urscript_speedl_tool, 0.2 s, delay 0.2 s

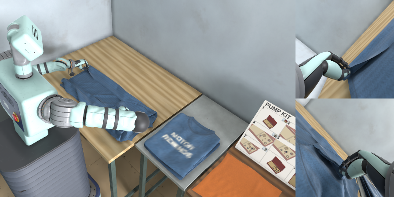R -77 1127 1028, 31 88 36, 58 -48 66, 0, tips 14 37 102, 18 48 105, 3 45 104. L -366 1139 1457, 33 88 33, -63 47 -62, 0, tips 15 -37 102, 20 -48 105, 3 -44 103. Base. Camera 1174, 3 69 72, 100 -5 0

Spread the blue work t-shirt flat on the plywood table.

speedl(in_tool([0.002, -0.012, 0.004, 0.00, 0.00, 0.00]), a=5) # right
rq_move(255) # right
set_thumb([0.000, 0.000, 0.000]) # right
set_index([0.000, 0.000, 0.000]) # right
set_middle([0.000, 0.000, 0.000]) # right
speedl(in_tool([0.000, 0.003, 0.000, 0.02, 0.01, 0.00]), a=5) # left
rq_move(255) # left
set_thumb([0.000, 0.000, 0.000]) # left
set_index([0.000, 0.000, 0.000]) # left
set_middle([0.000, 0.000, 0.000]) # left
set_base([0.000, 0.000, 0.00])
